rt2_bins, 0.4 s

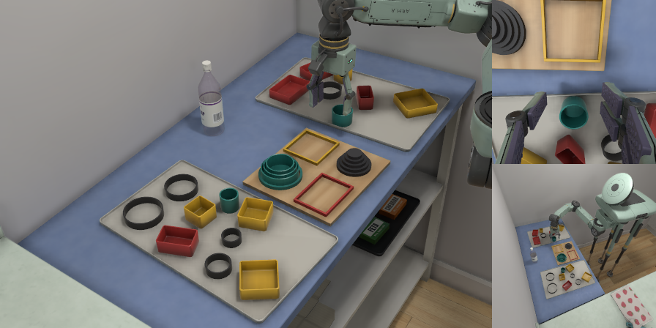R 642 -119 89, 0 1 -100, 100 -3 0, 69. Base. Camera 49 944 883, 49 -61 -62, -81 -59 -6

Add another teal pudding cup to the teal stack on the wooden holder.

0 127 92 127 128 128 128 108 128 128 128
